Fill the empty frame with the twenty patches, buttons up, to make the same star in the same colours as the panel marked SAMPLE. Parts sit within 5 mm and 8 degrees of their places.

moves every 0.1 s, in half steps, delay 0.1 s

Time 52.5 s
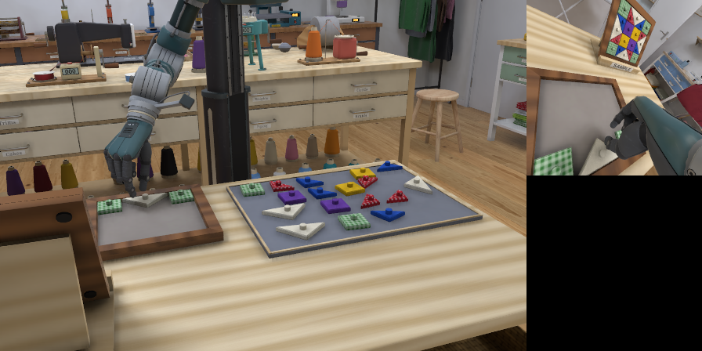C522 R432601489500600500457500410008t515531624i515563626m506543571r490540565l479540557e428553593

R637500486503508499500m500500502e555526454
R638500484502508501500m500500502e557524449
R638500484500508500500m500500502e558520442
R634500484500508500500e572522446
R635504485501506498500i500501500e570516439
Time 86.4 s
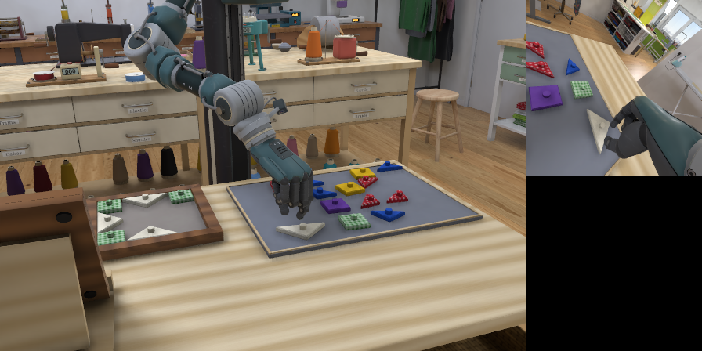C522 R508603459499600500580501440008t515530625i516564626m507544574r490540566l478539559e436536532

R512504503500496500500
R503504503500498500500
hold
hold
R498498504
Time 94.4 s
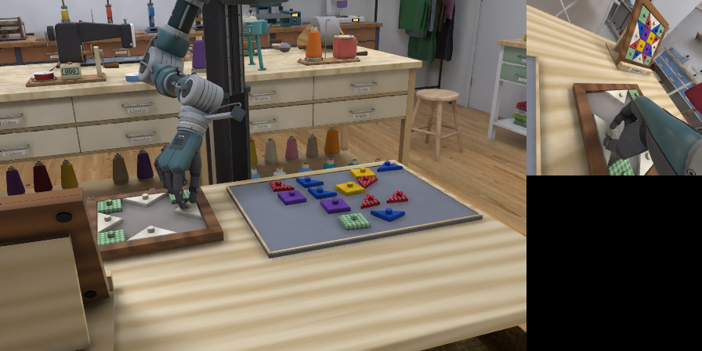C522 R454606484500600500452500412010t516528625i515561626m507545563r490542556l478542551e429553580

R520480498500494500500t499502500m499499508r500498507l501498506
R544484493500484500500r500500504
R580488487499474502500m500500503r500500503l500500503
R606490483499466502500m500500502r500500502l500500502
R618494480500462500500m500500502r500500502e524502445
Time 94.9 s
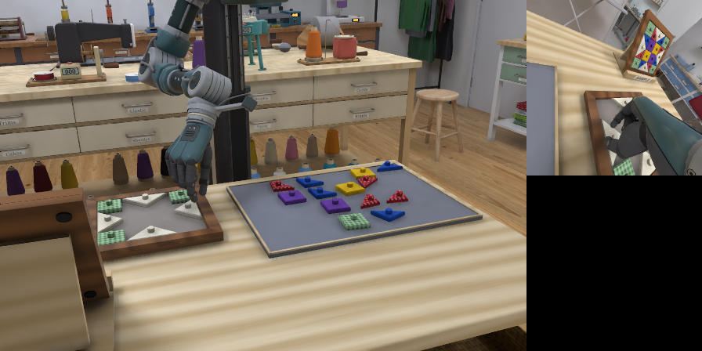C522 R463602482500600500461500408008t515530625i516563626m506543571r490541563l479539557e430553576

R621496479500460500500r500500502
R621498479498460499500m500500502l501500501
R621498479498460499500r500499501
R620498480501460498500
R618498480501460498500
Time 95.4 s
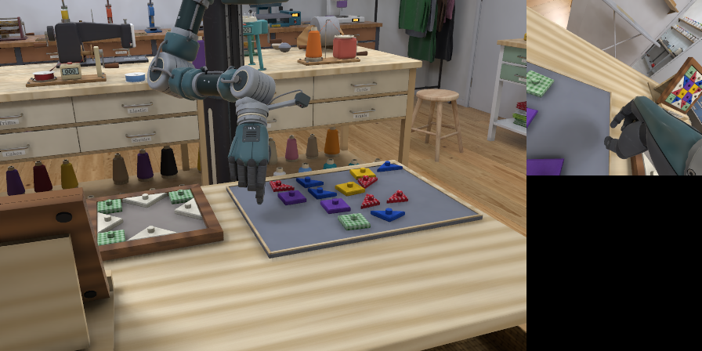C522 R496601476499600500497500400008t515530625i516563626m506543574r490541565l479539559e440554562

R618500480498460499500
R616502479498462499500
R604504482499466497500
R590506485499470497500
R568506490501476498500
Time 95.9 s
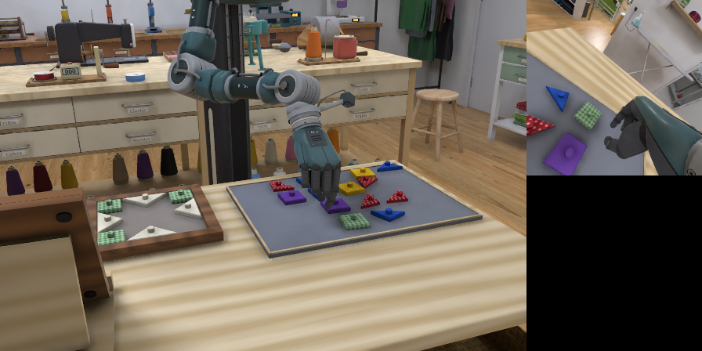C522 R527602470499600500532500405008t515530625i516563626m506543574r490540566l479539559e456553548

R548506495500484500500
R527508499498492499500
R511506500
R504504502
R501502503
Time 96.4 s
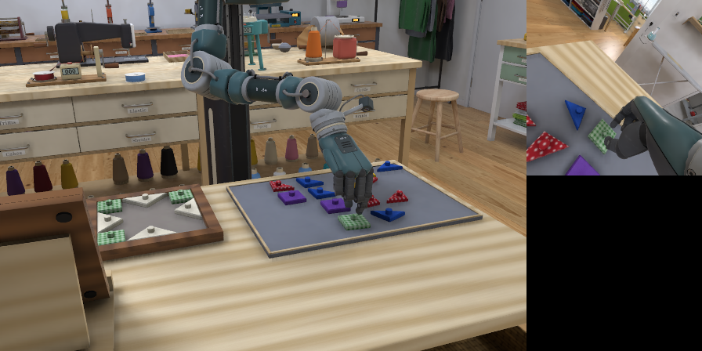C522 R538604468499600500544500410008t515530625i516563626m506543574r490540566l479539559e463551543

hold
hold
hold
R501506503
R501512503
R501518503
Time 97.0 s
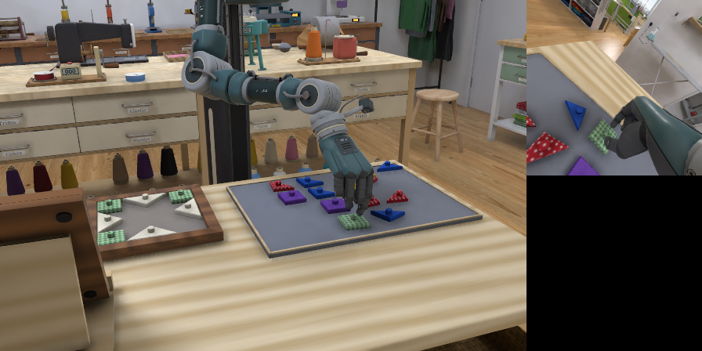C522 R538605468500600500544500410008t515530625i516563626m506543574r490540566l479539559e464552543

R502518501
R499514502
R499508502
hold
hold
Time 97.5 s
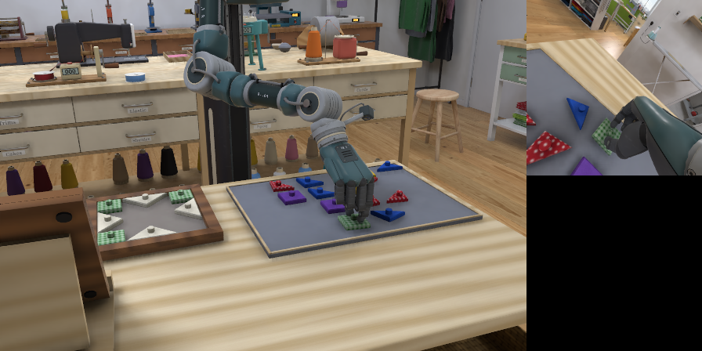C522 R539609468500600500544500410008t515530625i516563626m506543574r490540566l479539559e465552544

Rt500504500i500496500
Rt500506500i500494500
Ri500494500
Rt501507500i501494500
Rt501508499i501494500
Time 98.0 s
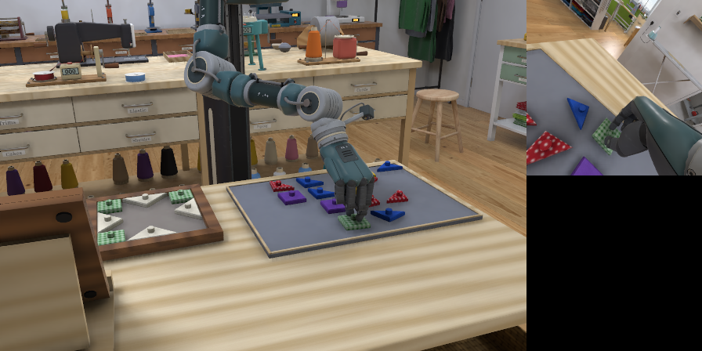C522 R539609468500600500544500410004t515531625i516558626m506543574r490540566l479539559e465552543

R497508501500500500500t500510499i500499500
Rt500507499i500496499
Rt501511497i502490497
Rt502516494i503485494m500500497r500500497l500500497
Rt502520493i503482493
Rm500500497r500500497
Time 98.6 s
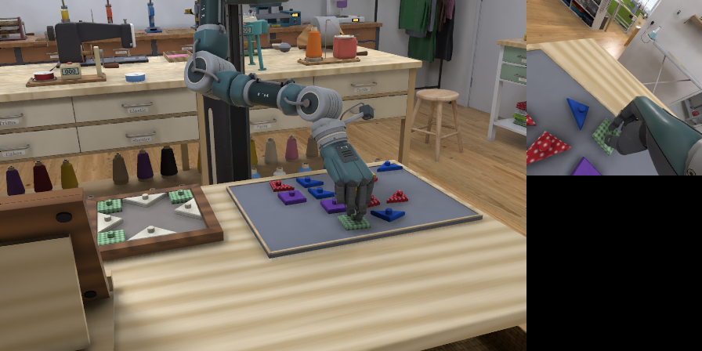C522 R539609468500600500544500410001t515533626i517555626m506543572r490540564l479539558e465552543

R498502504i502484494m500500497r500500497l501501498
R498496504m500500497l501501498
R498486504m500500497r500500497l501501498
R495474502m500500497r500501497l500500498
R474466495498498499500
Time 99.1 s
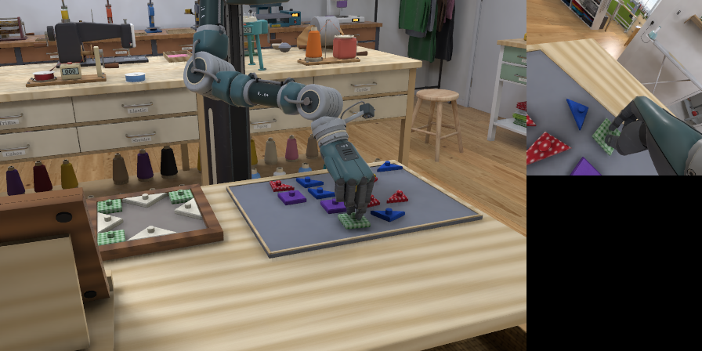C522 R539607468500600500544500410001t515534625i516556626m506543568r490540560l479540554e465552543

R447468486m500500497r500501497l500500498
R413472475500496500500
R385478469500496500500e407468483
R369484471500496500500m500501498r500501499l500501499e396462489
R367490479500494500500
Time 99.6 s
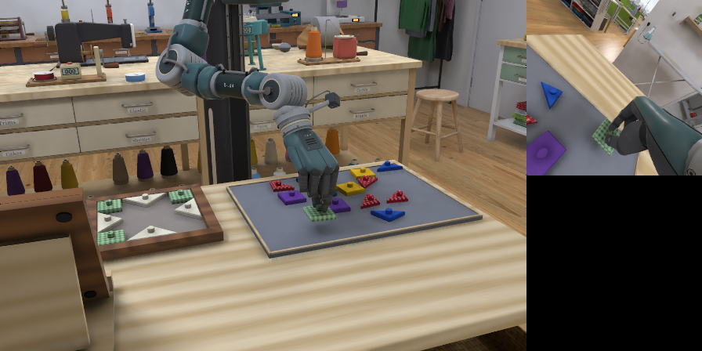C522 R517601461500600500546500411001t515534625i516556626m506543564r490541557l479540552e449548541

R367496490500494500500
R367496499500494500500
R367500510500496500500
R370502517500496500500
R382506525500496500500
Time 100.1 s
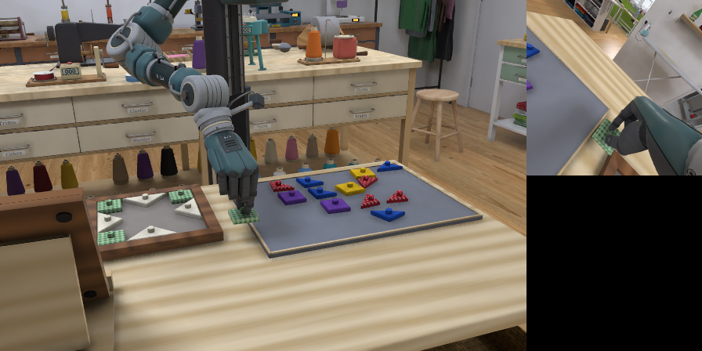C522 R481600460500600500550500413001t514534625i516556626m506545563r490542556l478541551e422536544

R397508525499496502500
R422510523
R446508518500498500500
R471508511
R489506506
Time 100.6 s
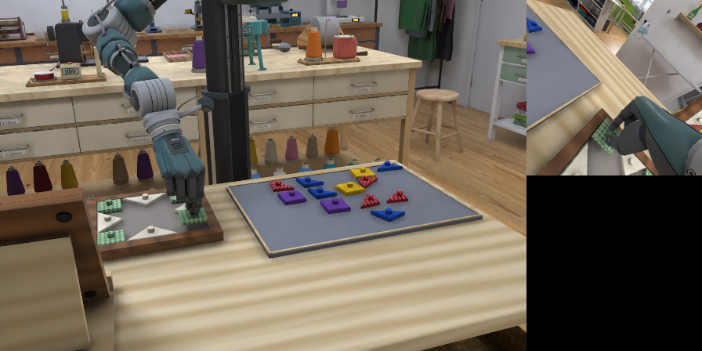C522 R458602465500600500552500415001t514534625i516556626m506545563r490542556l478541551e407526552

R498504504
R501504503
hold
hold
hold
R499502502
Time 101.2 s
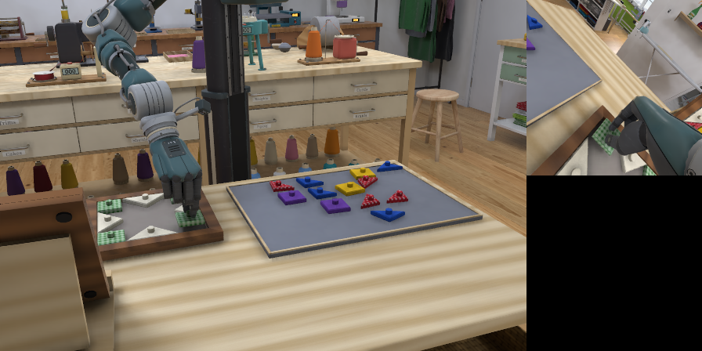C522 R457604465500600500552500415001t514534625i516556626m506545563r490542556l478541551e407526552

R499508502
R499512502
R502512501
R504510502
R506508501
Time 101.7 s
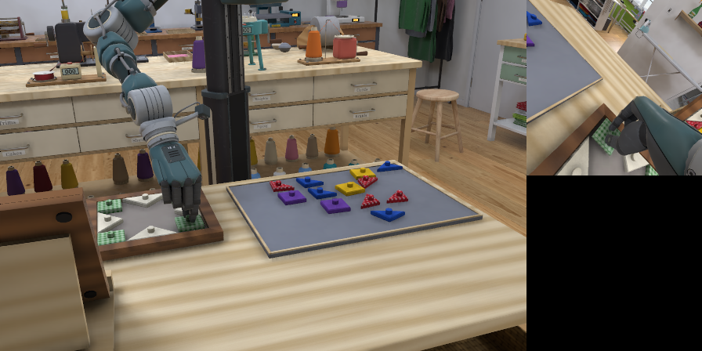C522 R457606465500600500552500415001t514534625i516556626m506545563r490542556l478541551e408527552

R507506499500502500500
R507504499
R506504501
R504506502
hold
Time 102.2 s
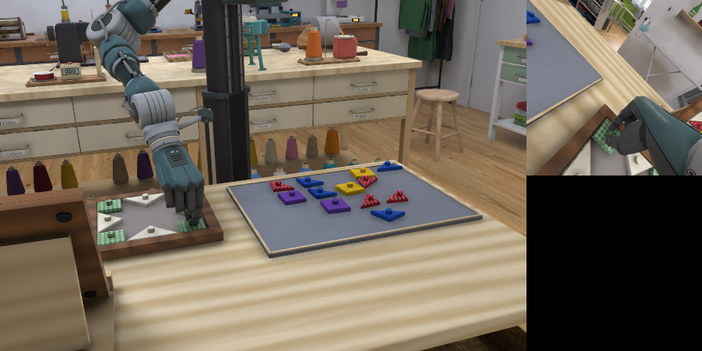C522 R458608465500600500552500414001t514534625i516555626m506544563r490542556l478541551e409529551

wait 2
Rt501510497i501491497
Rt500501500i500501500
Rt500499500
R501502503t500498500i500502500
Rt500498500i499502500
R501500503t500497500i499503500
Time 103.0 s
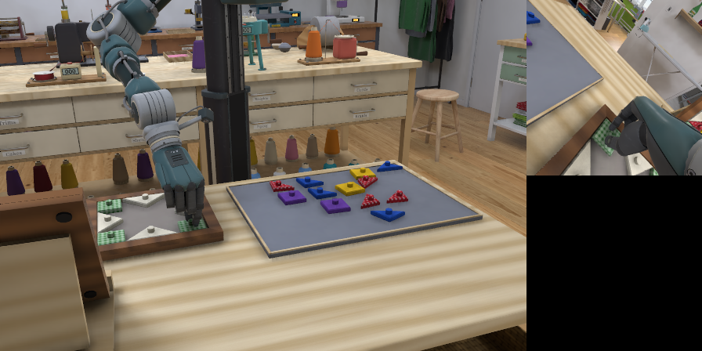C522 R459608464500600500552500414004t514532625i516557626m506544563r490542556l478541551e410529551

R501496503t501493499i499508499m500500503r500500503l500499501
R501490503t501494499m500499504r500499504l501498505
R503482503t501498499i499505499m500499508r500497505
R507478505t501502500i500501500r500499505l500499503
R522476505500504500500t500503500m500501504r500500504l500500502
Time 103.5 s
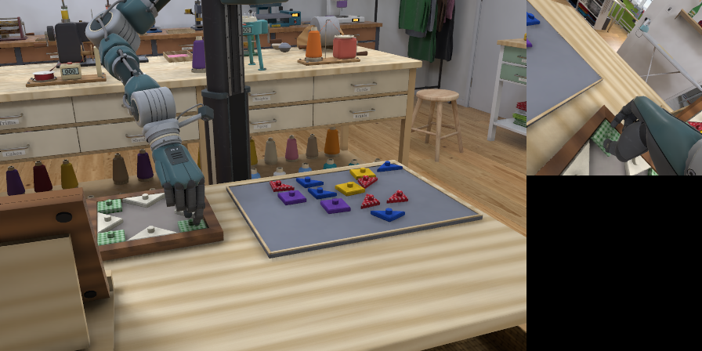C522 R459606464500600500552500414013t515526624i515565625m507543568r490541560l479539555e409528551

R545478507500512500500t500503500m500500502r500501503l500500502
R578484512500520500500m500500502r500500502
R604488513499526502500m500500502r500500502l500500502
R615490511499530502500m500500502
R619494513500532500500
